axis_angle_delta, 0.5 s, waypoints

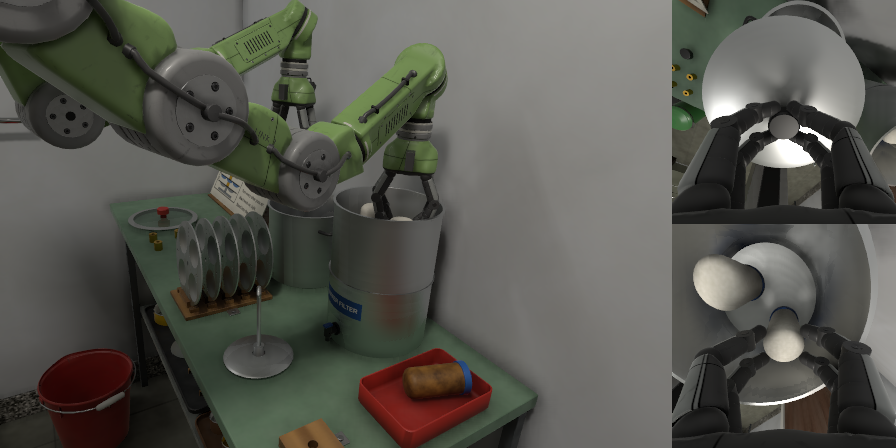R 632 -40 1040, 0 0 -100, 72 -70 0, 36, tips 19 -26 146, 18 26 146, -18 26 146, -18 -26 146. L 578 289 1112, 0 0 -100, 50 -87 0, 6, tips 19 10 145, 18 -12 145, -18 -13 145, -18 13 145. Base. Camera 96 -605 1319, 53 77 -36, 83 -55 6

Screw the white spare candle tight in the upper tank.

right position: 0.0 0.0 0.9; rotation: -0.02 0.01 1.00 10.6; gripper: 4.3; thumb: 0.0 -0.4 0.1; index: 0.0 0.4 0.0; middle: 0.0 0.6 0.0; ring: 0.0 -0.4 0.0
left position: 0.0 0.1 0.0; gripper: 0.0; thumb: -0.4 -2.4 -1.4; index: 1.1 3.5 -2.2; middle: 1.0 3.8 -2.6; ring: 1.1 -3.7 -2.4
base: 0.0 0.0 0.0
